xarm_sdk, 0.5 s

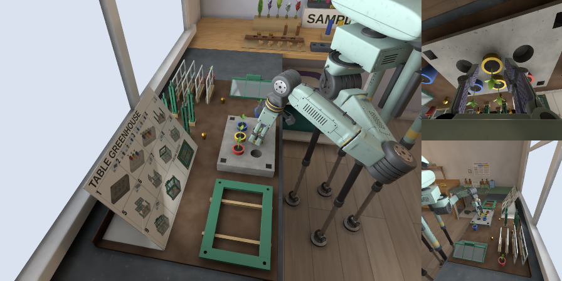R 548 14 79, 18 -19 -97, 71 71 0, 52. Base. Camera 939 649 750, -22 -69 -69, -94 33 -2
arm.set_servo_cartesian([548.3, 14.0, 79.3, -179.8, 15.1, 135.0])
arm.set_gripper_position(366)
base.move(0.0, 0.0, 0.0)

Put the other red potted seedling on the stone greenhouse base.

arm.set_servo_cartesian([548.8, -8.5, 164.8, -180.2, 14.7, 131.7])
base.move(0.1, 0.0, 0.0)
